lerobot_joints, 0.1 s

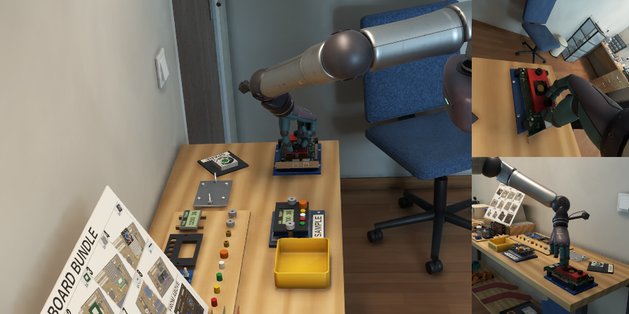R joints -31 91 -64 82 -134 -61 -83, 505 -163 886, 1 0 -100, -62 -79 -1, 29, tips 15 25 124, 24 69 125, 6 69 125, -10 41 63, -21 39 57. Torso joints 836. Base. Camera 334 1633 1756, 16 -88 -44, -99 -14 -8
{"j1.pos": -30.8, "j2.pos": 90.6, "j3.pos": -63.9, "j4.pos": 82.4, "j5.pos": -134.1, "j6.pos": -61.4, "j7.pos": -83.4, "grip.pos": 30, "thumb_x.pos": 15.0, "thumb_y.pos": 25.2, "thumb_z.pos": 124.1, "index_x.pos": 24.1, "index_y.pos": 69.4, "index_z.pos": 125.3, "middle_x.pos": 6.2, "middle_y.pos": 69.0, "middle_z.pos": 125.3, "ring_x.pos": -10.3, "ring_y.pos": 40.8, "ring_z.pos": 63.3, "little_x.pos": -21.4, "little_y.pos": 39.4, "little_z.pos": 57.4, "t1.pos": 836.0, "forward.pos": 0.0, "left.pos": 0.0, "turn_left.pos": 0.0}

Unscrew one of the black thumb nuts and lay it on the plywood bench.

{"j1.pos": -17.9, "j2.pos": 92.4, "j3.pos": -64.7, "j4.pos": 66.3, "j5.pos": -129.6, "j6.pos": -87.3, "j7.pos": -52.1, "grip.pos": 31, "thumb_x.pos": 15.3, "thumb_y.pos": 25.2, "thumb_z.pos": 123.9, "index_x.pos": 24.1, "index_y.pos": 68.4, "index_z.pos": 125.3, "middle_x.pos": 6.1, "middle_y.pos": 69.7, "middle_z.pos": 124.5, "ring_x.pos": -10.3, "ring_y.pos": 40.8, "ring_z.pos": 64.7, "little_x.pos": -21.3, "little_y.pos": 39.4, "little_z.pos": 58.8, "t1.pos": 836.0, "forward.pos": -0.1, "left.pos": 0.0, "turn_left.pos": 0.0}
